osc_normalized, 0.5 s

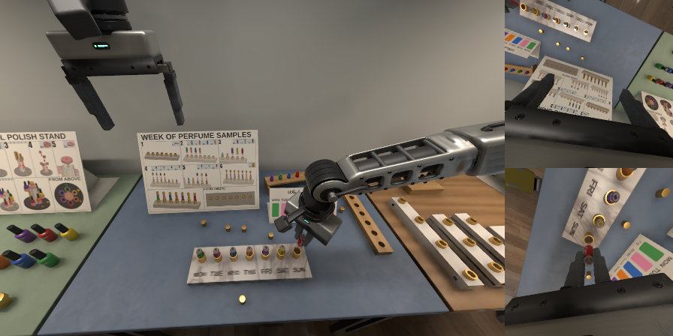R 318 -177 126, 0 0 -100, 83 55 0, 15. L 432 131 423, 0 0 -100, 0 100 0, 110. Base. Camera 124 -13 548, 76 -12 -64, -16 -99 0

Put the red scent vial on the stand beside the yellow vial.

[-0.001, 0.002, -0.044, 0.000, 0.000, 0.000, 1.00, 0.000, 0.000, 0.000, 0.000, 0.000, 0.000, -1.00, 0.000, 0.000, 0.000]
